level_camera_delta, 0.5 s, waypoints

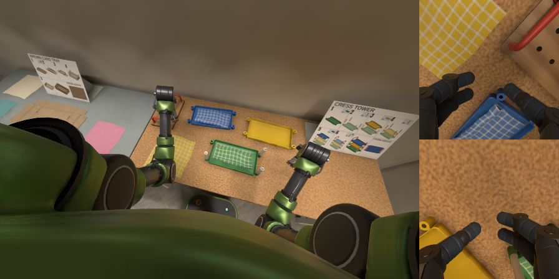R 452 723 248, 0 100 1, -74 0 -67, 20, tips 0 -19 145, 12 18 146, -12 18 146. L -220 695 521, 3 100 -8, -37 8 93, 37, tips 0 27 145, 12 -26 146, -12 -27 146. Base. Camera 846, 0 89 46, 100 0 0

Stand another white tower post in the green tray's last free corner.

R500500500t500500500i500500500m500500500 L383519629500482500499t500500500i500499500m500499500 B500500500
